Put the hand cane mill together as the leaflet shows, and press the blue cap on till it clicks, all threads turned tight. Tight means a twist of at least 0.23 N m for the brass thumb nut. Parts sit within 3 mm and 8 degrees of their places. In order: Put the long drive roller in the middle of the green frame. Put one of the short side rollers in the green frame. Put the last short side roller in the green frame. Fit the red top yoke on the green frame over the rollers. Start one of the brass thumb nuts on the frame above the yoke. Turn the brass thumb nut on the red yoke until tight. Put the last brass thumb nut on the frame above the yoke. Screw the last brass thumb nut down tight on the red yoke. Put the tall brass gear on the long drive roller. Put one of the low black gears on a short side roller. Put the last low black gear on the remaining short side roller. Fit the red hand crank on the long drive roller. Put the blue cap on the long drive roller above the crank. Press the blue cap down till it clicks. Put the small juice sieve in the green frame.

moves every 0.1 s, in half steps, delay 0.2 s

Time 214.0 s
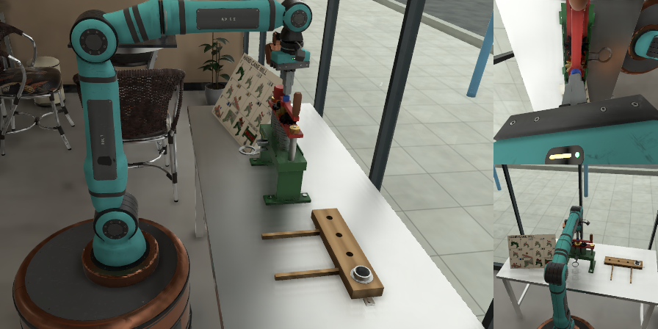C530 R536626574500600500409500459000

R498510499
R498512499
R498516499
R498520499
R498522499
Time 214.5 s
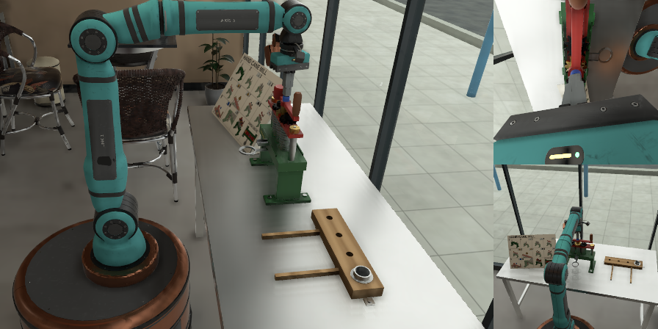C530 R536627574500600500409500459000

R498526499
R498530499
R498532499
R498536499
R498498499500500500500
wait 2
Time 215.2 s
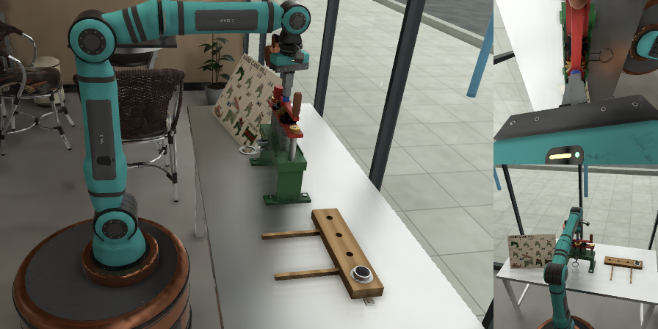C530 R536627574501600500409501459000

hold
hold
hold
hold
R496496500500500504500
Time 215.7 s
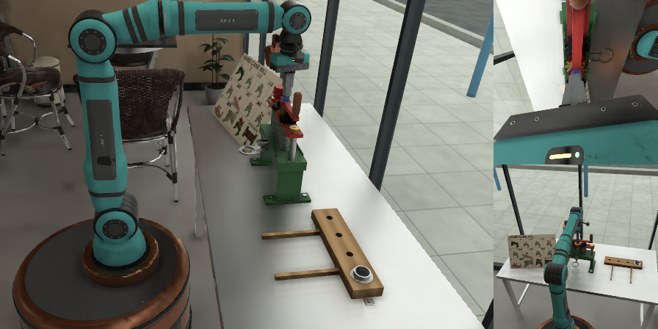C530 R536627574501600500409501459000

R496492500500500504534
hold
hold
R496496498
hold
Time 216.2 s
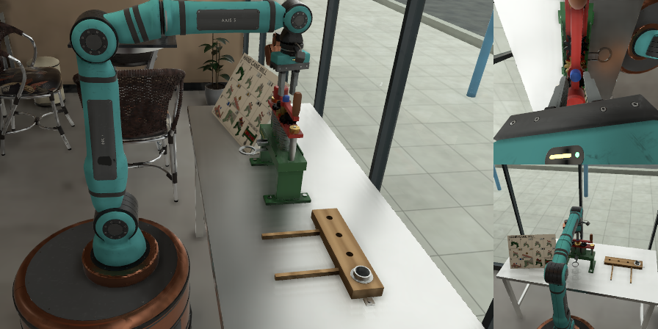C530 R536626574499600500409499459034

R498506499
R498514499
R498522499
R498522499
R497514501
R497506501
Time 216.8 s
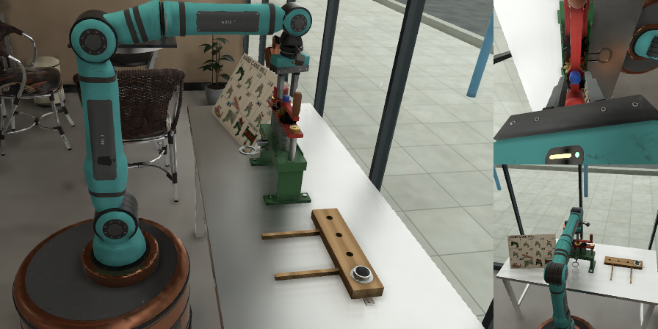C530 R536629574499600500409499459034

hold
hold
R498498499500500500476
hold
hold
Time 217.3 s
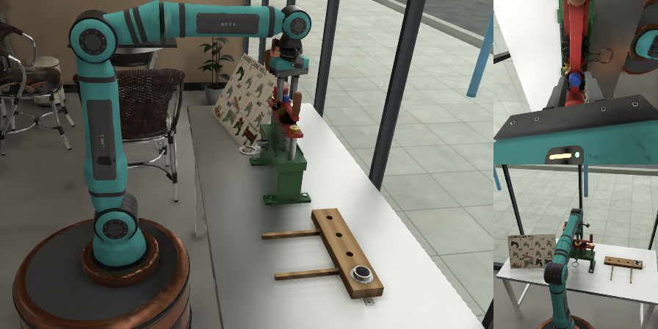C530 R536631574499600500409499459033

hold
hold
hold
R496494498
R498492499
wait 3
R496494498500500500515
R496496498
hold
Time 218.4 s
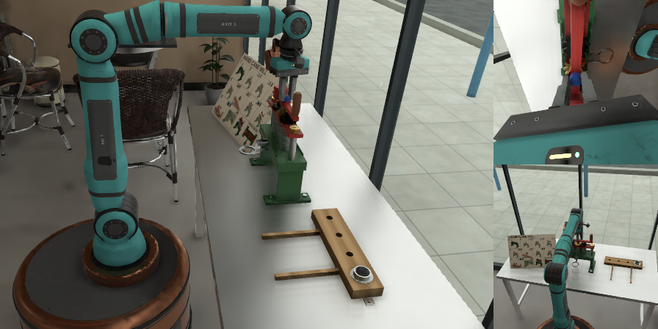C530 R536631574499600500409499459021

hold
hold
hold
R498484499
R498470499500500500532
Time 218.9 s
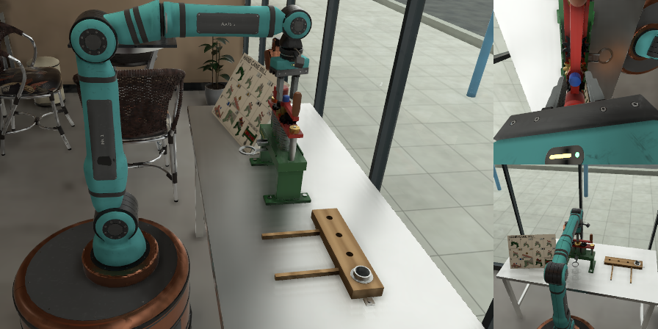C530 R536630574499600500409499459036

R499444497
R502430490
R511422466
R522428437
R531432409
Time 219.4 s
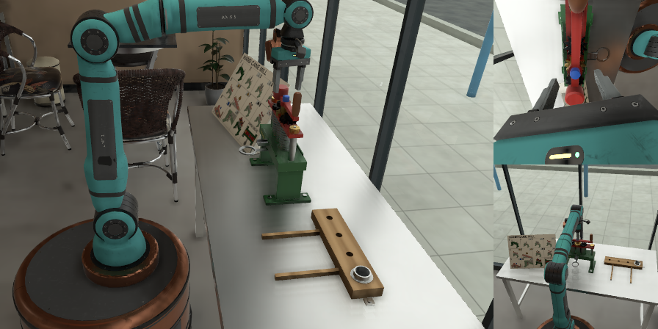C530 R536621573499600500409499459068

R536436393
R539450381
R542472379
R540510378498500499500
R540542384
